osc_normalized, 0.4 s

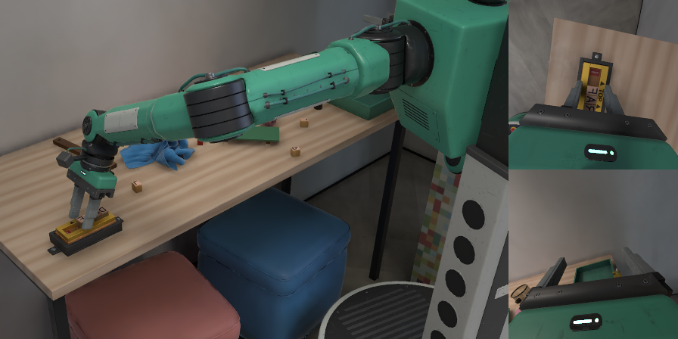R 635 -205 995, 96 27 -7, 26 -96 -14, 110. L 274 829 795, -11 36 -93, 96 29 0, 42. Base. Camera -898 1063 1648, 74 -41 -53, -47 -88 4

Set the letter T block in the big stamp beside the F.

[0.000, 0.000, 0.000, 0.000, 0.000, 0.000, -1.00, 0.016, -0.028, 0.061, 0.000, 0.000, 0.000, 0.23, 0.000, 0.000, 0.000]
